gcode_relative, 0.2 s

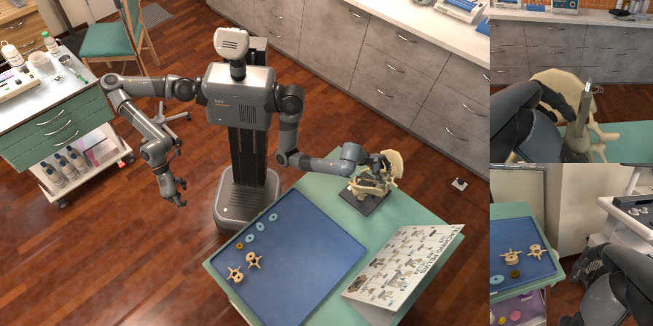R 484 -146 224, -12 45 -89, 99 15 -6, 28, tips 17 16 108, 27 77 109, 6 43 74, -13 40 67. L 245 632 197, 37 52 -77, 88 -47 10, 23, tips 16 -19 124, 26 -72 125, 6 -45 64, -14 -43 56. Base. Camera 1076 241 1389, -56 -13 -82, -18 98 -3

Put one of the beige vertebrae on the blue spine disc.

T1 G91 G1 X0.0 Y0.0 Z0.0 A0.0 B0.0 C0.0 S27.6
T2 G91 G1 X0.0 Y0.0 Z0.0 A0.0 B0.0 C0.0 S8.3
T2 M100 (thumb) -3.0 9.5 1.8
T2 M100 (index) 0.4 -7.9 2.2
